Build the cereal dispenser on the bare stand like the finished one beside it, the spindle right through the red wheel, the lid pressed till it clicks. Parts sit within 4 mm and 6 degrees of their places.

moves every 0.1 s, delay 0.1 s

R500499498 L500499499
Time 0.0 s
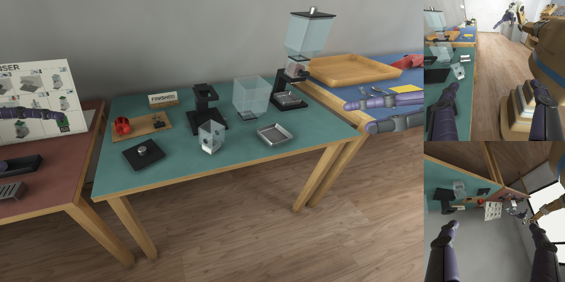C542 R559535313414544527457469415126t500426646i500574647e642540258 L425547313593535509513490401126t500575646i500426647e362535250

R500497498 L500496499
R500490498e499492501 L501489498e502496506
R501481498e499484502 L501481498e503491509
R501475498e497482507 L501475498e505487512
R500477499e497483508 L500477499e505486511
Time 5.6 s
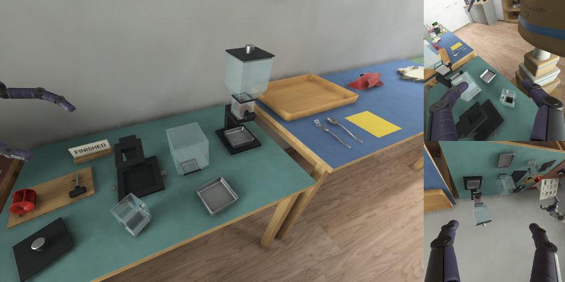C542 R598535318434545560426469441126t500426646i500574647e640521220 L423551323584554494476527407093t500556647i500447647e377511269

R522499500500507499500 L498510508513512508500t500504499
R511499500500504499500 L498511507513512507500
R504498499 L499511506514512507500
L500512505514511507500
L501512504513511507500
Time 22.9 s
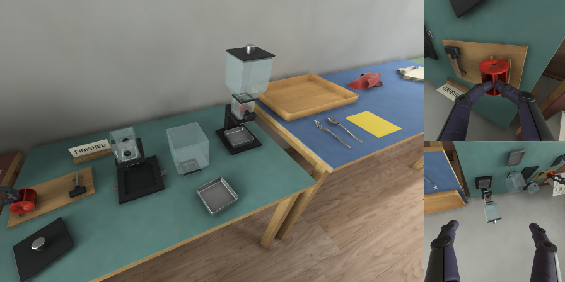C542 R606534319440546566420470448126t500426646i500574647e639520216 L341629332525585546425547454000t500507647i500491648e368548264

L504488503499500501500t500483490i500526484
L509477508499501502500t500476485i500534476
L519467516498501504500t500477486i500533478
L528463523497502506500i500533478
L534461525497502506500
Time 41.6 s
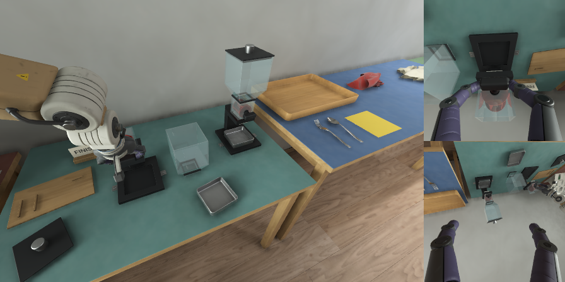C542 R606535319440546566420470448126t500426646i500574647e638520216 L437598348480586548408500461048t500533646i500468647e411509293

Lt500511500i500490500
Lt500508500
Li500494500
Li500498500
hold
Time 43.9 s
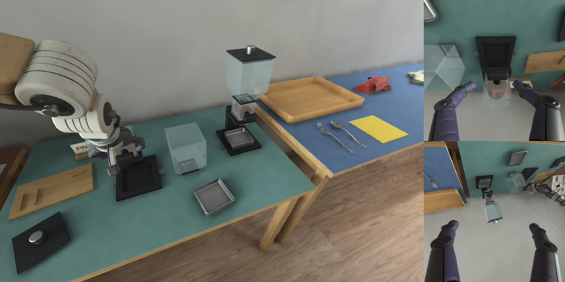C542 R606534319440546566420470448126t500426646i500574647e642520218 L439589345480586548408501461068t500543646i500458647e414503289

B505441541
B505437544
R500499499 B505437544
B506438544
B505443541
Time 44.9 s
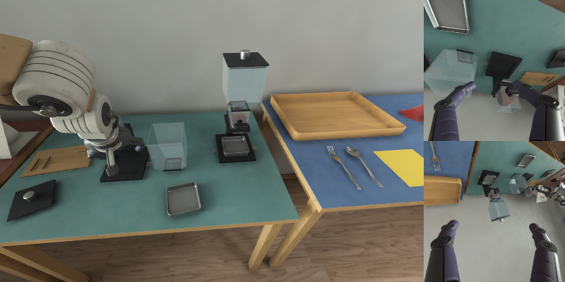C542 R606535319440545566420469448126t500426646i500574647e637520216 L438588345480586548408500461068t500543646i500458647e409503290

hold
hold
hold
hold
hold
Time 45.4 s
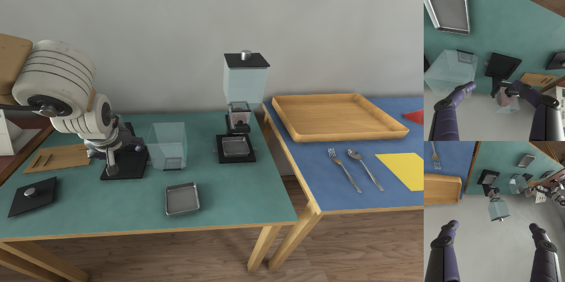C542 R606535319440545566420470448126t500426646i500574647e639520216 L438589345480586548408501461068t500543646i500458647e411503290

hold
hold
hold
hold
L501498497501504500500t500504501i500496500
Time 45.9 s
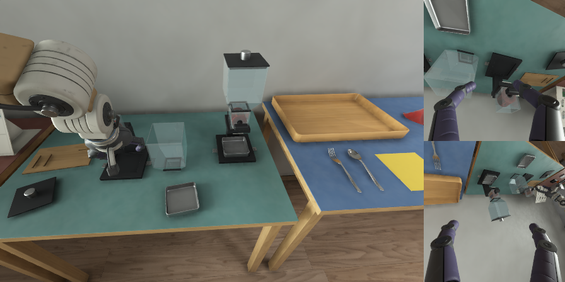C542 R606535319440545566420470448126t500426646i500574647e638520216 L438589345480586548408500461068t500543646i500458647e411503290

L502497496501508499500t500516501i500485500
L503499495502513499500t500526500i500473500
L504503495503516499500t500524500
L506506495503518498500t500513500i500482499
L507508496503519498500t500506500i500492499
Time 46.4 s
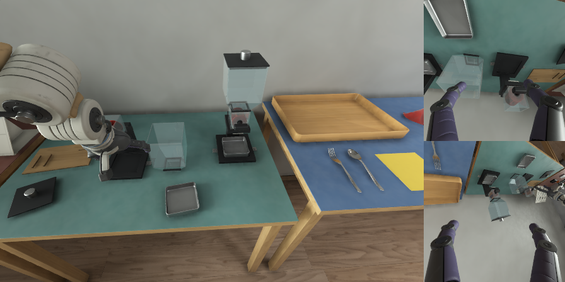C542 R606535319440545566420470448126t500426646i500574647e638520216 L440589343490584553403502477115t500567647i500435648e405504288

L508510496503519498500t500505499
L509512496503519498500t500503499
L509512496503518498500e480515495
L510513496503518498500t500499500
L510514496503518498500
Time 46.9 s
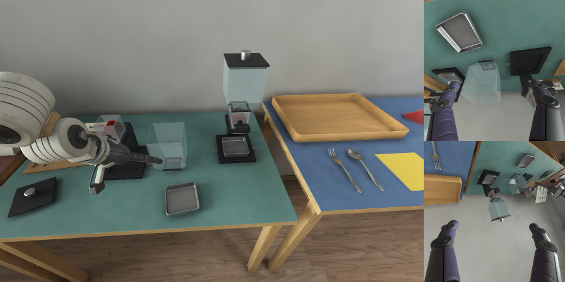C542 R606535319440545566420469448126t500426646i500574647e638520216 L446596342513581557401505515126t500574646i500427647e391513285

L510515497503519498500
L510515497503519498500
L510515497503519498500
L511515497503519499500
L511516497503519499500
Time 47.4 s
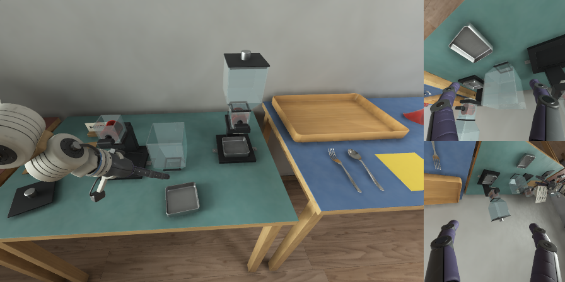C542 R606535319440545566420470448126t500426646i500574647e639520216 L452603341532578553411506544126t500573646i500427647e385522283

L511517497503519498500
L510518497503519498500
L510517497503519498500
L511516498503519498500
L511517498504519498500
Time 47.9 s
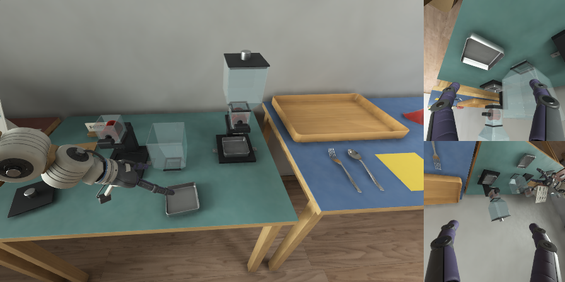C542 R606535319440545566420470448126t500426646i500574647e639520216 L460614340552574541434505575126t500573646i500427647e383534284

L511518498504519498500
L510518499503519498500
L510518499503519498500
L509516499503517498500
L508515499503516499500
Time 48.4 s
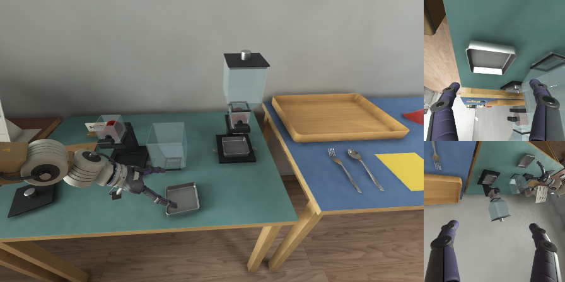C542 R606535319440545566420470448126t500426646i500574647e638520216 L466623339565571526461502592126t500573646i500427647e387540287

L506512500502511499500
L504511499501506499500
L502506499
hold
hold
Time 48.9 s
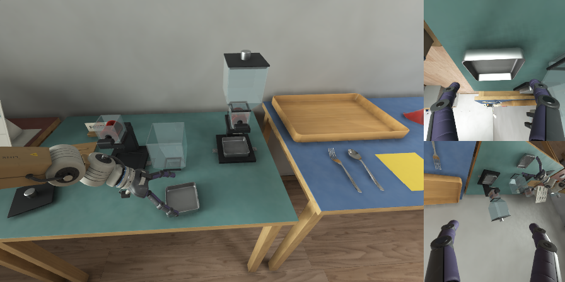C542 R606535319440545566420470448126t500426646i500574647e638520215 L469630339571569516478500598126t500573646i500427647e392546291

hold
hold
L503510501500501501500t500497501i500504501
L506520502t500490503i500514504
L508522501t500497501i500505502
L507519500t500490502i500515503
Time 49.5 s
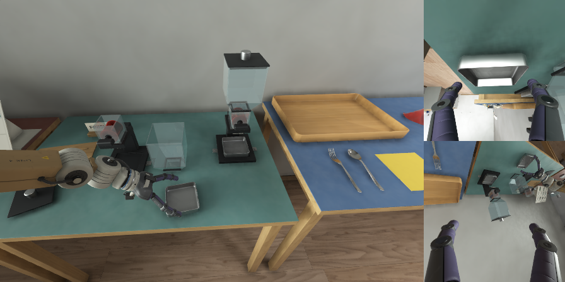C542 R606535319440545566420470448126t500426646i500574647e638520215 L471635340570570515479500598117t500568648i500434649e395548292

L503510500t500501499i500500499
Lt500493501i500511501
Lt500494501i500511501
Lt500505498i500492497
Lt500502498i500494498
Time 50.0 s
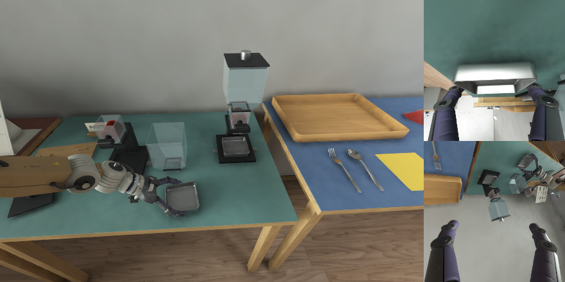C542 R606535319440545566420470448126t500426646i500574647e638520215 L472639340570570516478500598108t500564648i500440649e398553293

Lt500495500i500505500
Lt500486501i500518502
Lt500484502i500522502
Lt500486501i500520501
hold
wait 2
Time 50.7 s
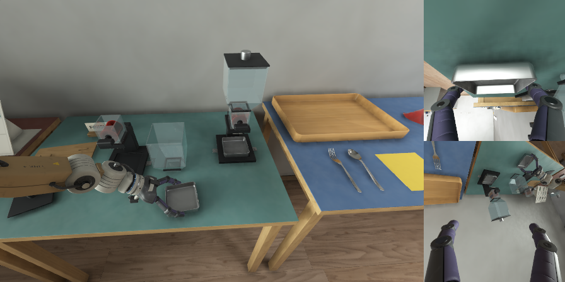C542 R606535319440545566420470448126t500426646i500574647e638520215 L472639340570570516478500598105t500561647i500440648e398553293

L499497498
L495490497500499500500
L489482494500497500500
L475479489500491500500
L462482483500487500500e458492471
L452484481500485500500e455495463
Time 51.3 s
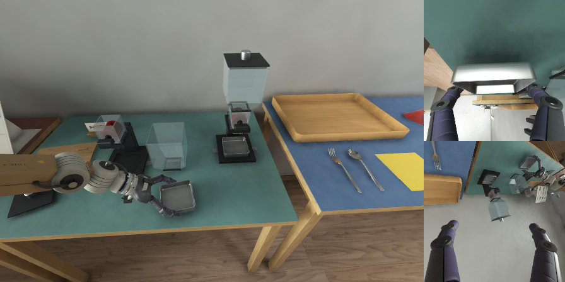C542 R606535319440545566420469448126t500426646i500574647e638520215 L467634337568570520472500596105t500561647i500440648e390548289

L449486482500485500500e460492462
L451488486500485500500
L451489488500484500500
L449490491500483500500
L450491495500483500500
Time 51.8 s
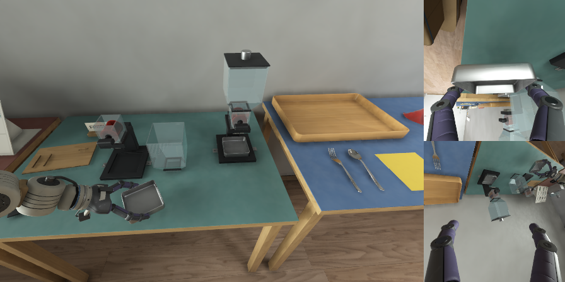C542 R606534319440545566420469448126t500426646i500574647e639520216 L441627330559570539446499584105t500561647i500440648e370544268

L453493501499482501500
L457494506499482501500
L463496512500482500500
L467498517500482500500
L473500523500482501500
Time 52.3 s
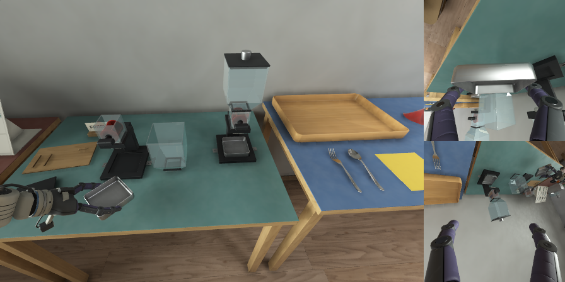C542 R606534319440545566420470448126t500426646i500574647e639520216 L417624332543571556421499562105t500561647i500440648e363543253

L480501527500482501500
L486503534500481501500
L491505538500481501500
L497507542500481501500
L503507546501482501500
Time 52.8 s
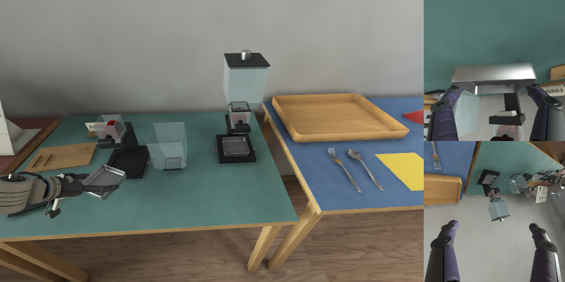C542 R606534319440546566420470448126t500426646i500574647e639520216 L406626348521572566405499532105t500561647i500440648e366545261

L508508547500482501500
L511508546500483501500
L511506539500485501500
L510505531500488501500e535508529
L506502522501493501500e527505521
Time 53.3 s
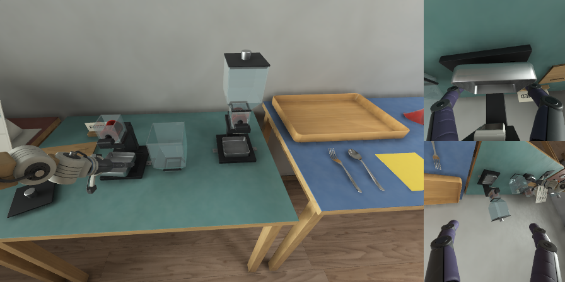C542 R606535319440546566420470448126t500426646i500574647e638520215 L409632374498572569400498499105t500561647i500440648e386551285

L504501514
L501500507500499500500
hold
hold
hold
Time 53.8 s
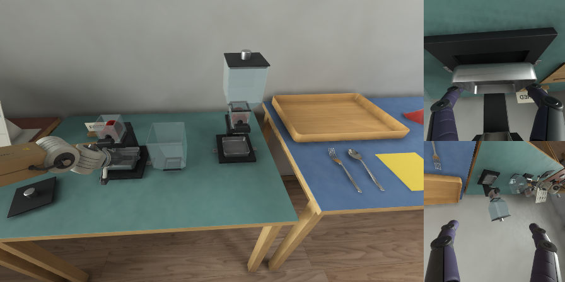C542 R606534318440545566420470448126t500426646i500574647e638520215 L410633380494572569400497494105t500561647i500440648e391552289

hold
L501502499500500501500
L502505499500500502500
L502505500
L502504500501500501500
L501502500502500500500
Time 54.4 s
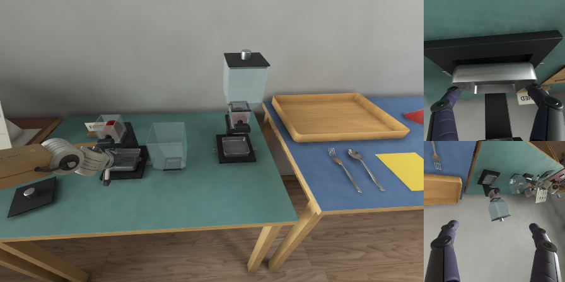C542 R606534319440545566420470448126t500426646i500574647e638520215 L411635380493572569400495494105t500561647i500440648e392554289

L500502500502500499500
L499502499502500498500
L499502498503500498500
L499502498503500498500
L499502498503500498500
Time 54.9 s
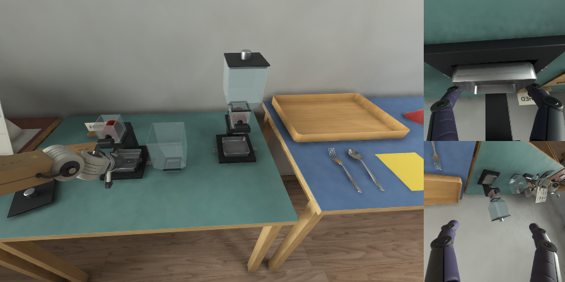C542 R606534319440545566420470448126t500426646i500574647e638520215 L411637380494569572400498494105t500561647i500440648e392556289

hold
L499500498
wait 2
Lt500494501i500510501
L499498499t500499500i500500501
Lt500502500i500498500
L500497498t500504500i500496500
L500495491500500500500t500512500i500491500
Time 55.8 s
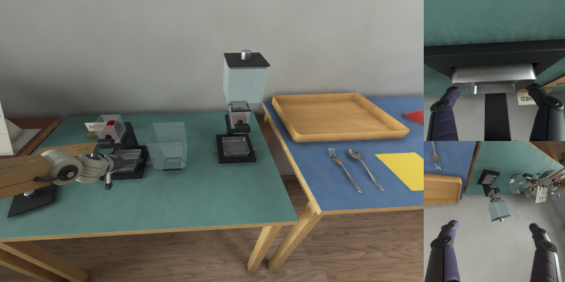C542 R606534319440545566420470448126t500426646i500574647e639520215 L411637380495568573400499494110t500564647i500437648e391557288

L500493483t500509500i500490499
L501490473t500507499i500492499
L501486465
L500481459e474484480
L498476459t500501500
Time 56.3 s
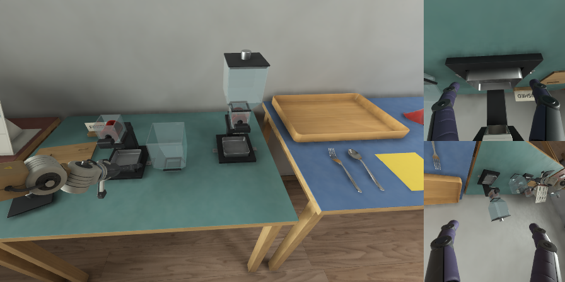C542 R606534319440545566420469448126t500426646i500574647e639520215 L412631365495568573400499494126t500574646i500426647e380552280

L495465470499500499500
L493455484498500499500
L498447492498500500500
L507447496498500500500e501470503
L516450500497500500500
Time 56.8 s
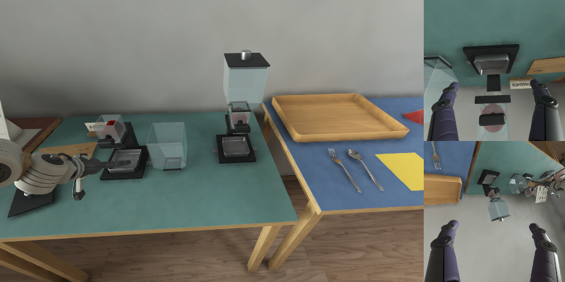C542 R606535319440545566420470448126t500426646i500574647e639520216 L411611356496569572400500494126t500575646i500426647e373542273

L524452503
L530456505498499500500
L535461506498499500500
L540465508
L543471509498500500500e542475527
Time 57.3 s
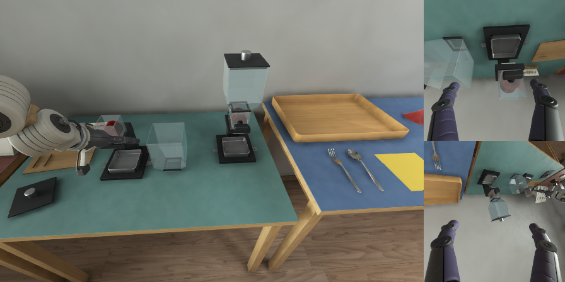C542 R606535319440545566420470448126t500426646i500574647e639520216 L428587359496572570400500494126t500575646i500426647e385526285

L547477511e546476525
L548484513499500500500e550478522
L547493517499500500500e551486520
L544504519499500500500
L536515521
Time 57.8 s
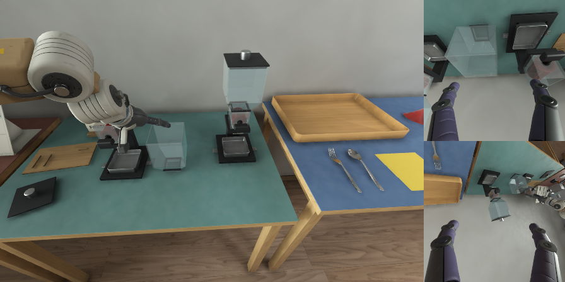C542 R606535319440545566420470448126t500426646i500574647e638520216 L453582368495574567400499494126t500575646i500426647e411517296

L525523520500500499500
L513523516
L504518510500500500500
L499510505
hold
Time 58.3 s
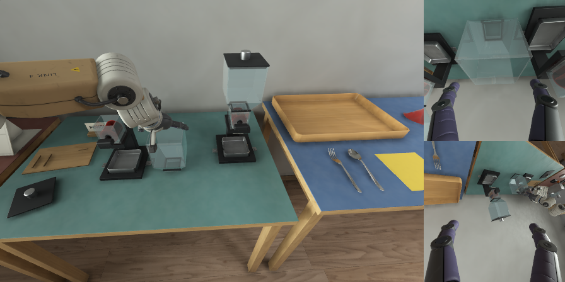C542 R606535319440546566420470448126t500426646i500574647e638520215 L461592375495574567400499493126t500575646i500426647e420524300

L499499499
L499499498
hold
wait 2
L498508504
L498516509
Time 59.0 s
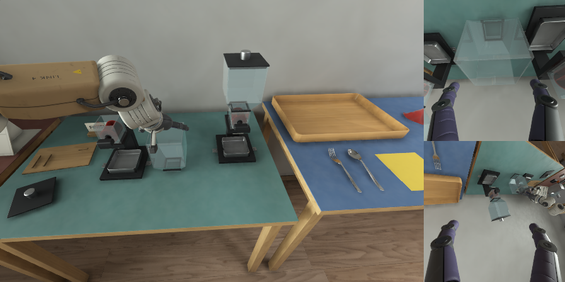C542 R606535319440545566420470448126t500426646i500574647e638520215 L461592376495574567400500494126t500575646i500426647e420524300

L498518510
L498515507
L499507503
hold
hold
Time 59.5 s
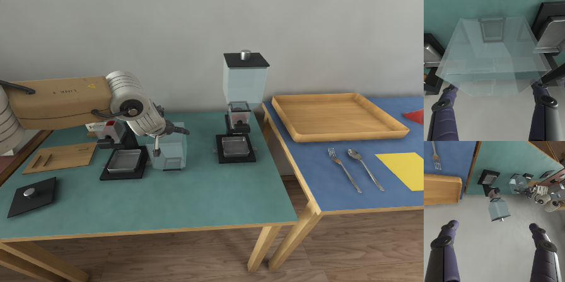C542 R606535319440545566420470448126t500426646i500574647e638520215 L460600380495574567400500493126t500575646i500426647e422530302

L499499498
Lt500494500i500506500
Lt500491501i500505501
Lt500493502i500511503
Lt500497499i500503499
L499498499t500503499i500499499
Lt500495501i500506501
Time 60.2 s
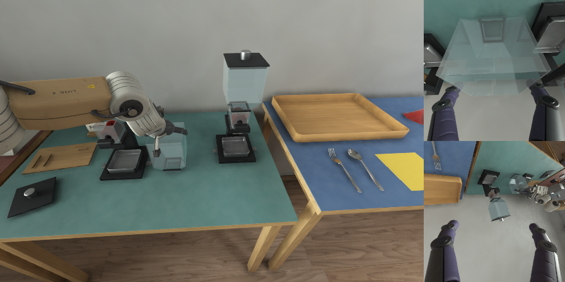C542 R606535319440545566420470448126t500426646i500574647e638520215 L460600380495574567400500494118t500568647i500433648e422530302

Lt500488503i500520504
Lt500479503i500531503
Li500530503
Lt500480502
L499497499t500481502
L499487499
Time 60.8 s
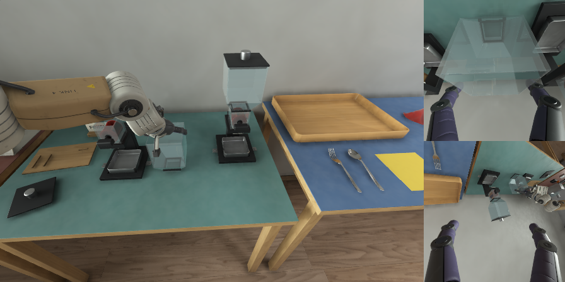C542 R606535319440545566420470448126t500426646i500574647e638520215 L460600380495574567400500493114t500566647i500435648e422530302

L497473499i500530503
L493460498
L489452498
L485448499
L482447500
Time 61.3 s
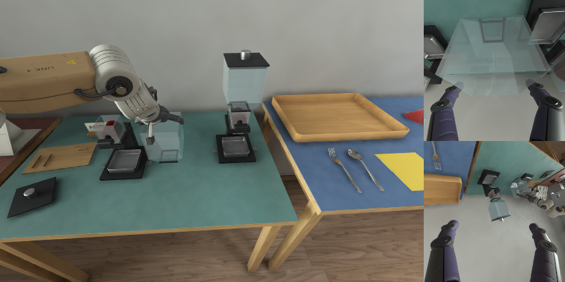C542 R606535318440545566420469448126t500426646i500574647e638520215 L458586380495574567400500494114t500566647i500435648e419522300

L479450500
L477449500
L475450500
L473451500e494476487
L470455500e495478487
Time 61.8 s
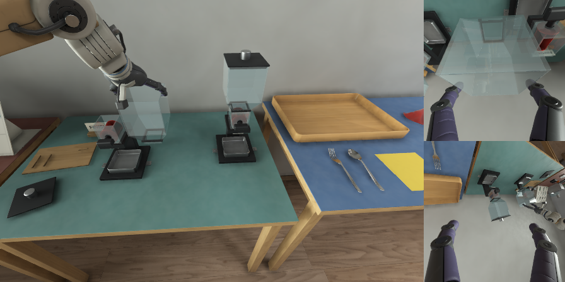C542 R606535319440545566420469448126t500426646i500574647e638520215 L447559380496574567400500494114t500566647i500435648e414509294

L467457500
L463461501
L460465501e496484488
L456476501e493489490
L455486501e489497493
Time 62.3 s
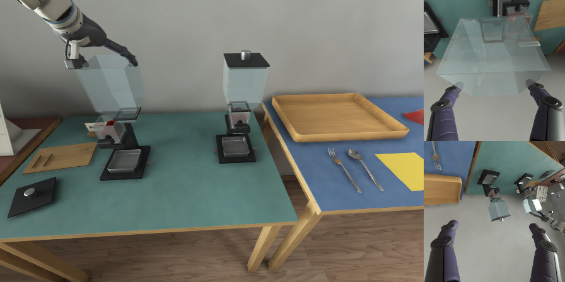C542 R606535319440545566420469448126t500426646i500574647e638520215 L427537381496574567400500494114t500566647i500435648e410498286

L460500501e485505496
L469509500
L482514499
L491512499
L497506498
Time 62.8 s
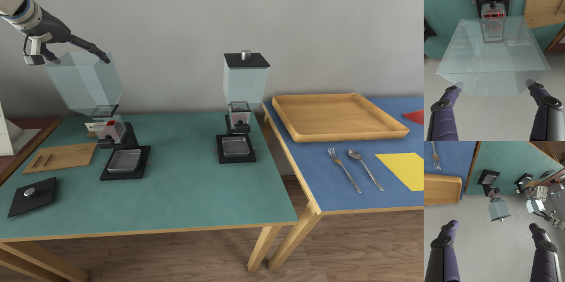C542 R606535319440545566420470448126t500426646i500574647e639520215 L411539382496574567400500494114t500566647i500435648e403500285

L499501498
hold
hold
hold
hold
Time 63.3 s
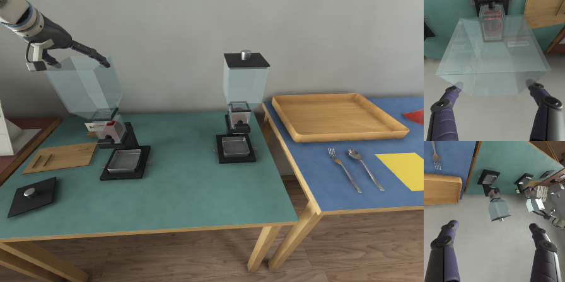C542 R606535319440545566420470448126t500426646i500574647e638520215 L411541382495574567400500494114t500566647i500435648e401501285

hold
L498501498501501500500
L498504498
L498507498
L499508498
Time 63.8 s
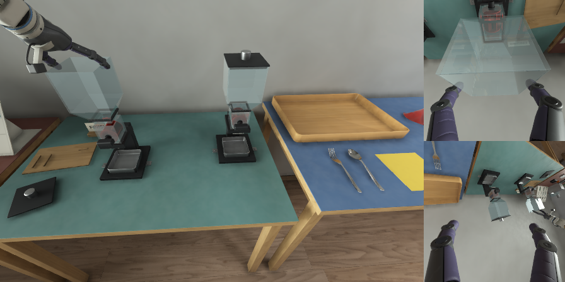C542 R606535319440545566420470448126t500426646i500574647e639520215 L411543382496574567400499494114t500566647i500435648e399503284

L499509498
L499508498
L499505498
Li500529503
hold
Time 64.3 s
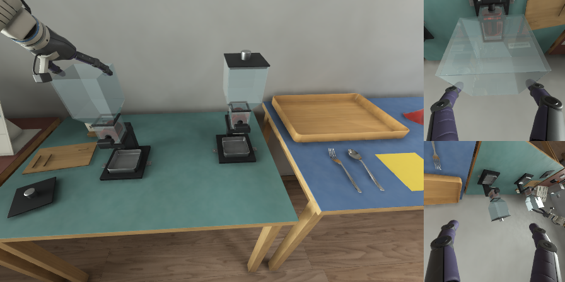C542 R606535319440545566420470448126t500426646i500574647e638520215 L411547382496573568400500494114t500566647i500435648e397505284

hold
L499500499t500485503i500522503
L499499499t500495501i500507501
Lt500501500i500499500
L499497498t500503500i500497500
L499491495t500505500i500496501
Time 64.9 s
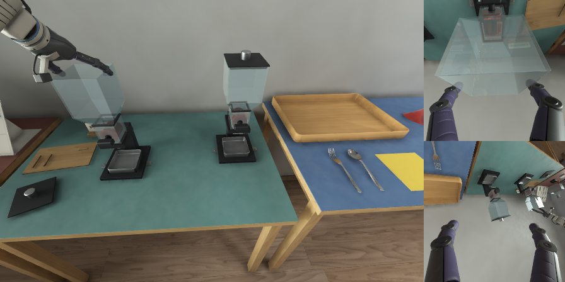C542 R606535319440545566420470448126t500426646i500574647e639520216 L411547382496574567400500494117t500567646i500433647e398505285

L499485491t500507500i500495500
L499483490
L499485491i500498499
L499491495
L499496498
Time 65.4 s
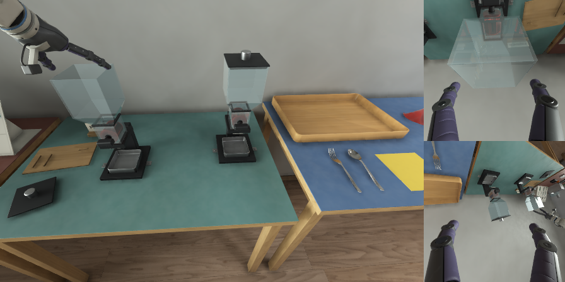C542 R606535319440545566420470448126t500426646i500574647e638520215 L411541379496574568400500494126t500575646i500427647e397502283

Li500499500
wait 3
L499499498
hold
hold
L492490492500499499500t500494500i500506500
L484481485t500488500i500512500
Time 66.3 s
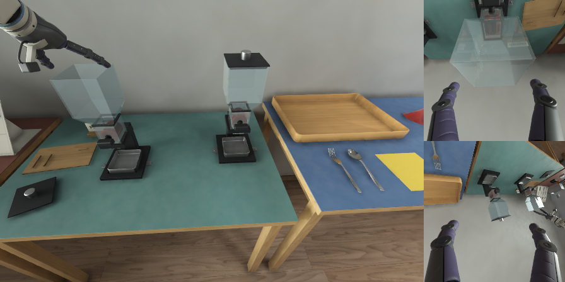C542 R606535319440545566420470448126t500426646i500574647e638520215 L411540379496574567400500494126t500575646i500426647e397501282

L472479477500498500500e487486480
L462483472500497500500t500491499i500510499e481486473
L457496470500496500500t500493499i500510499e474495471
L456509470500496500500t500494500i500511500
L458521473499497500500t500494500i500512500
